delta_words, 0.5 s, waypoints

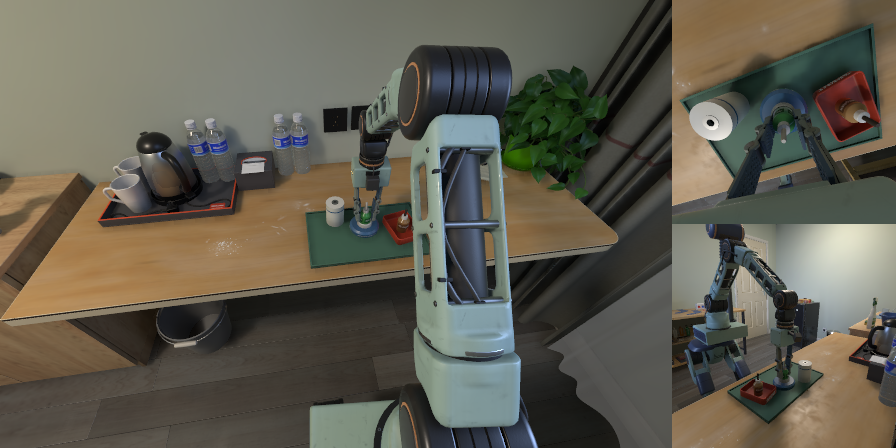R 89 582 604, 0 100 0, 100 0 6, 33. Camera 649, 0 72 69, 100 0 0

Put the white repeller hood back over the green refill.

R tipaway 0 open 23
